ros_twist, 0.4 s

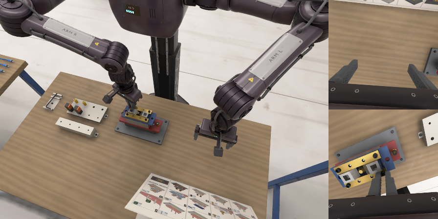R 352 -1 150, 0 -1 -100, -29 -96 0, 9. L 423 361 172, 0 0 -100, 1 -100 0, 110. Base. Camera 709 287 857, -46 -18 -87, -31 95 -3

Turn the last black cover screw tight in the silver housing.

right_twist: {linear: {x: -0.001, y: 0.001, z: 0.000}, angular: {x: 0.00, y: 0.00, z: 0.03}}
right_gripper: {position: 0.024}
left_twist: {linear: {x: 0.000, y: 0.000, z: 0.000}, angular: {x: 0.00, y: 0.00, z: 0.00}}
left_gripper: {position: 0.110}
cmd_vel: {linear: {x: 0.000, y: 0.000}, angular: {z: 0.000}}
